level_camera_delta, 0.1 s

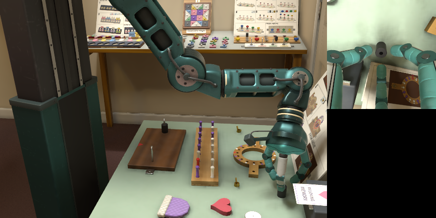R 273 547 787, 0 100 0, 43 0 90, 36, tips 0 -26 152, 23 13 152, -23 13 153. Base. Camera 595, -2 40 92, 100 5 0

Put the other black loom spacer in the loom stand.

R500518499500500500499t500501500i499500500m500500500 B500500500
